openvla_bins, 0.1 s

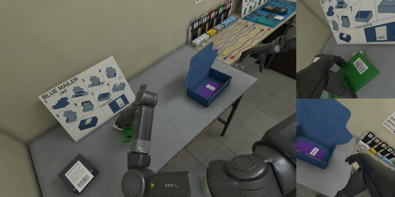R 545 -179 862, 6 65 75, -57 -60 56, 96, tips 15 -11 124, 24 104 125, 6 104 125, -10 40 66, -21 39 59. L -87 131 809, 12 68 73, 99 -8 -10, 82, tips 15 3 126, 24 -94 126, 7 -93 125, -10 -43 56, -22 -42 51. Base. Camera 1575, -14 -63 -76

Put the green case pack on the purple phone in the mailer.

128 128 128 128 128 128 255 128 128 128 128 128 128 128 128 128 128 128 128 128 128 128 146 122 127 129 134 136 177 128 128 128 128 128 128 128 128 128 128 128 128 128 128 128 128 128 128
